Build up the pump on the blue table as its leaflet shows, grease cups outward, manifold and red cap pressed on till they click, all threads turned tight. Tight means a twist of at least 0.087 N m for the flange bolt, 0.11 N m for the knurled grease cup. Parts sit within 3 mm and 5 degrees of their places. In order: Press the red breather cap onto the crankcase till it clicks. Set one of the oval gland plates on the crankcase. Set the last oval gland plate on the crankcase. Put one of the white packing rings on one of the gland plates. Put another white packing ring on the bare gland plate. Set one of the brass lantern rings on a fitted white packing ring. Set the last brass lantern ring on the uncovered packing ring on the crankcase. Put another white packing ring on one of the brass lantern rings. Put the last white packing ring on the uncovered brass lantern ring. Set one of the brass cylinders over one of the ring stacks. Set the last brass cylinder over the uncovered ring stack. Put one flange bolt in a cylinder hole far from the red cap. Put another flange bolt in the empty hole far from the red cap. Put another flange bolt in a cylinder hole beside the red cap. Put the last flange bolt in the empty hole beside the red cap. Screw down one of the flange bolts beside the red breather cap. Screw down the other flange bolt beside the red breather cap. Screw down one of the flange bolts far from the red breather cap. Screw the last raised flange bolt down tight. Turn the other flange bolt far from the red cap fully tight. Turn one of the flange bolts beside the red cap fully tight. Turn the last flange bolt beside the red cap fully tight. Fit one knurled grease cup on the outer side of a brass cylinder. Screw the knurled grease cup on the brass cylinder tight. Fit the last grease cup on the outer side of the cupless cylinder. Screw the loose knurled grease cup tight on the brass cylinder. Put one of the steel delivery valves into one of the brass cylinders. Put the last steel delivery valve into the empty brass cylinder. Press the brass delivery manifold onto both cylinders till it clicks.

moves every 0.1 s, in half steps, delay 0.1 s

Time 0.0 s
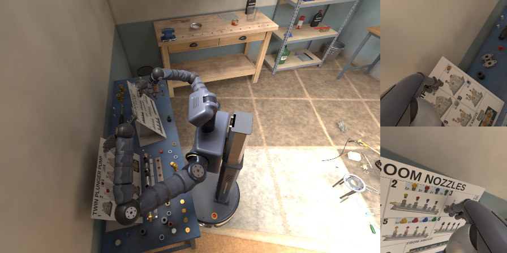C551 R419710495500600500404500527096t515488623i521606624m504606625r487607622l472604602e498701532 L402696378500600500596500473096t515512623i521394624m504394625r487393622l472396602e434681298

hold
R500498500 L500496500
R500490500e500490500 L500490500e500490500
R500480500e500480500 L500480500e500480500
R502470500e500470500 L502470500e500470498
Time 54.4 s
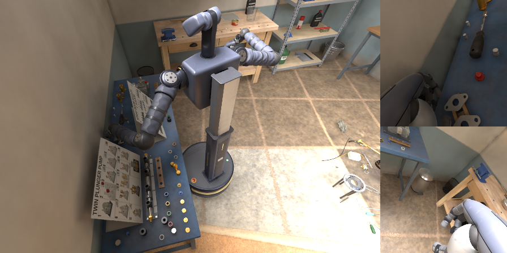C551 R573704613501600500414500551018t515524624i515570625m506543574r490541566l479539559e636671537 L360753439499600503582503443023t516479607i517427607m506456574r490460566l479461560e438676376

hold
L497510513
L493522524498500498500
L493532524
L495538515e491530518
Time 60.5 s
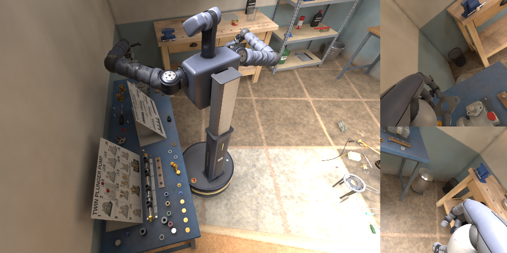C551 R573704613501600500414500551018t515524624i515570625m506543574r490541566l479539559e636672537 L382696582503600502530501405018t517476607i517431608m506455563r490457556l478458551e392637481

L498612519502502502500e511554532
L494606501e506550519
L495594497
L497574496
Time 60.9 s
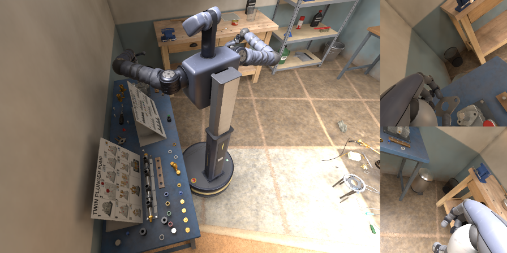C551 R573704613501600500414500551018t515524624i515570625m506543574r490541566l479539559e636672537 L382718587502600503528502404018t517476607i517431608m506455563r490457556l478458551e395648486

L500560498t500497499i500503499
L498544498t500498499i500502499m500500502r500501502l501501502
L498530498m500501503r500501503
L498514498m500501504r500501503l501501503
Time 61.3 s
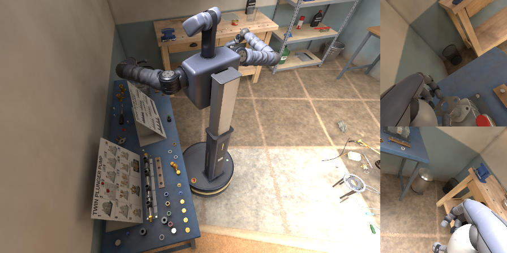C551 R573704613501600500414500551018t515524624i515570625m506543574r490541566l479539559e636672537 L382730586502600503528502404018t517476607i517431608m506455564r490458557l478459552e396654488

L500504500
hold
hold
hold
L500504498
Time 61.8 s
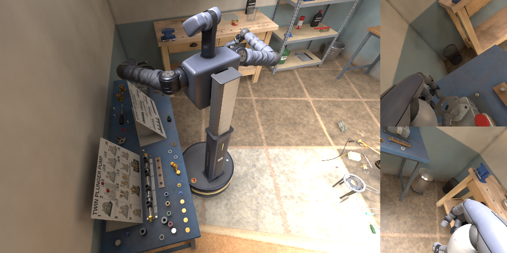C551 R573704613501600500414500551018t515524624i515570625m506543574r490541566l479539559e636672537 L382731587502600503528502404018t517476607i517431608m506456567r490458559l479459554e396654488

L500508498
L500512500
L500510500502502498500
L500510500
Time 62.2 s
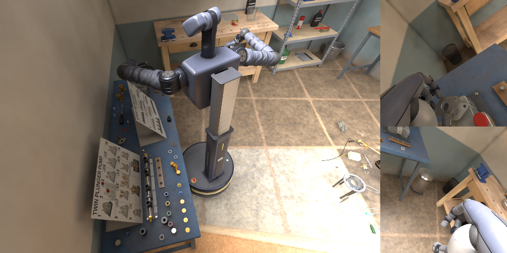C551 R573704613501600500414500551018t515524624i515570625m506543574r490541566l479539559e636672537 L382733586503600503528502404018t517476607i517431608m506456567r490458559l479459554e396656488

L498510500500500500500
L500512500
L500512500
L500512500
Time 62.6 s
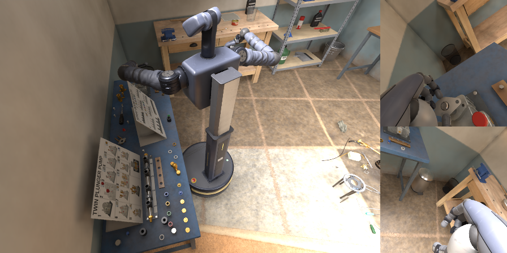C551 R573704613501600500414500551018t515524624i515570625m506543574r490541566l479539559e636672537 L382736587503600503528502404018t517476607i517431607m506456567r490458559l479459554e397657489

L502512500
L502512500
L500512500
L500512500
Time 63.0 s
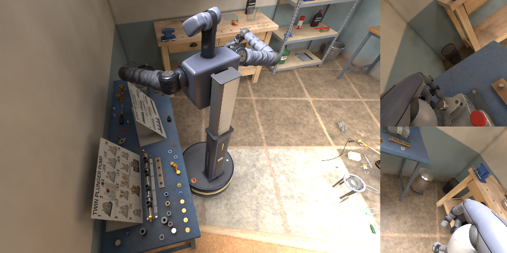C551 R573704613501600500414500551018t515524624i515570625m506543574r490541566l479539559e636672537 L382738586503600503528502404018t517476607i517431607m506456567r490458559l479459554e397659489

L502510500
L502510500e503498505
L502510500
L500510500
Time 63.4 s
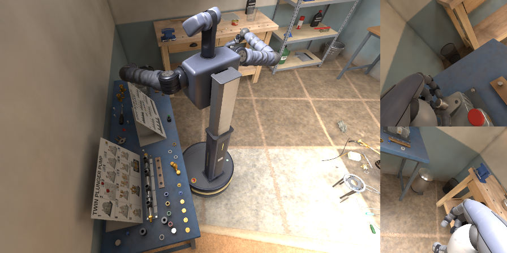C551 R573704613501600500414500551018t515524624i515570625m506543574r490541566l479539559e636671537 L382741586503600503528502404018t517476607i517431607m506456567r490458559l479459554e398659490

L500512500
L502514500t501497499i501504499
L500500500m500499500r500500499l500500499
Lm500500499r500500498
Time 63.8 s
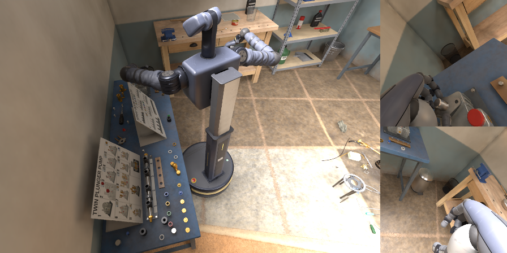C551 R573704613501600500414500551018t515524624i515570625m506543574r490541566l479539559e636672537 L382741587503600503528502404018t517476607i517431608m506456566r490458559l479459554e398660490

Lt500495499i500505499r500499498l500499498
hold
hold
hold
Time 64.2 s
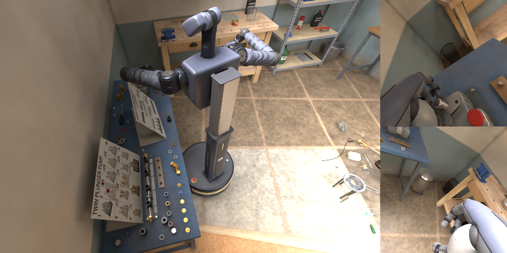C551 R573704613501600500414500551018t515524624i515570625m506543574r490541566l479539559e636672537 L382741587503600503528502404018t517476607i517431608m506456565r490457558l478458552e398660490

L500500498t501496498i501504498
L502504498
L502508498m500500501l500501501
L502512500r500501501
L504514499i500505498m500500501
